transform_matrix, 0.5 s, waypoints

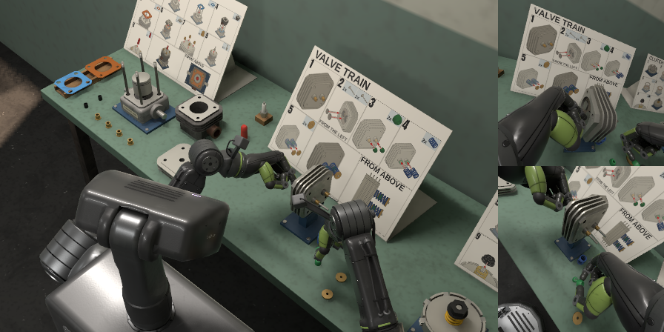R 464 -5 67, -28 13 -95, 91 35 -22, 3, tips 17 33 106, 18 59 108, 7 44 68, -10 41 60, -22 41 54. L 542 126 116, 13 -82 -56, -99 -16 1, 0, tips 21 -44 80, 17 -51 125, 6 -44 74, -10 -40 66, -22 -39 60. Base. Camera -231 -403 1127, 53 46 -71, 65 -76 0
right matrix: -0.304 0.911 -0.279 0.464 0.927 0.350 0.134 -0.005 0.219 -0.218 -0.951 0.067; gripper: 0.003; thumb: 0.017 0.033 0.106; index: 0.018 0.059 0.108; middle: 0.007 0.044 0.068; ring: -0.010 0.041 0.060; little: -0.022 0.041 0.054
left matrix: 0.095 -0.987 0.131 0.542 -0.553 -0.161 -0.817 0.126 0.828 0.006 -0.561 0.116; gripper: 0.000; thumb: 0.021 -0.044 0.080; index: 0.017 -0.051 0.125; middle: 0.006 -0.044 0.074; ring: -0.010 -0.040 0.066; little: -0.022 -0.039 0.060
base: 0.000 0.000 0.000

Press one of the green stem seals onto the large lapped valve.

right matrix: -0.016 0.902 -0.430 0.484 0.908 0.193 0.371 -0.006 0.418 -0.385 -0.823 0.081; gripper: 0.001; thumb: 0.017 0.034 0.106; index: 0.019 0.056 0.107; middle: 0.006 0.044 0.067; little: -0.021 0.041 0.054
left matrix: 0.095 -0.987 0.130 0.542 -0.554 -0.161 -0.817 0.125 0.827 0.005 -0.562 0.115; index: 0.017 -0.049 0.124; ring: -0.010 -0.040 0.067
